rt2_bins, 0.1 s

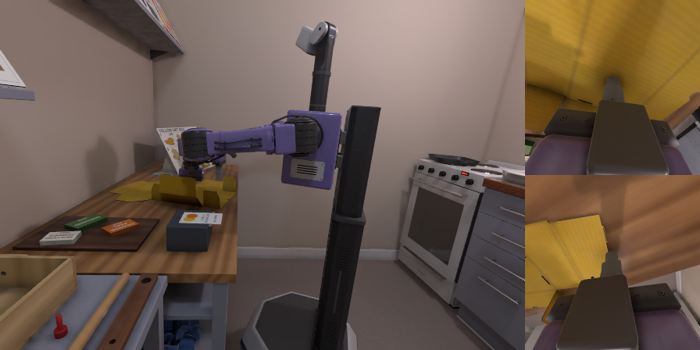R 562 -267 26, 0 0 -100, 11 -99 -1, 0. L 536 56 15, 1 0 -100, -93 -36 -1, 0. Base. Camera -32 971 377, 26 -94 -23, -96 -28 7

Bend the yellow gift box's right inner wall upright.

0 128 127 127 128 128 128 255 128 128 128 128 128 128 254 128 128 128
